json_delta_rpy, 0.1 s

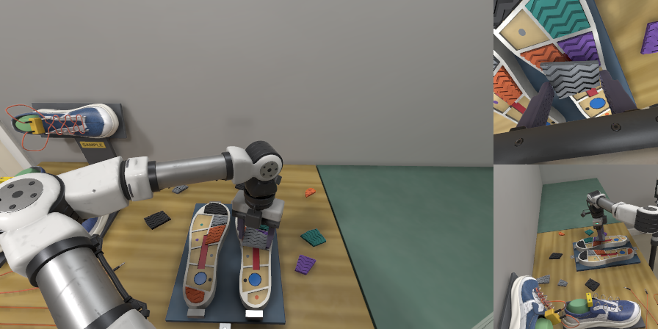R 536 -185 878, -9 9 -99, -67 -74 0, 62. Base. Camera 249 -35 1367, 72 -32 -62, -40 -91 0

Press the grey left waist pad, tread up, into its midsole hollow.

{"arm": {"position": {"x": -8.6, "y": 4.1, "z": -2.9}, "rotation": {"roll": -0.3, "pitch": -0.3, "yaw": 5.0}, "grip": 0.49}}
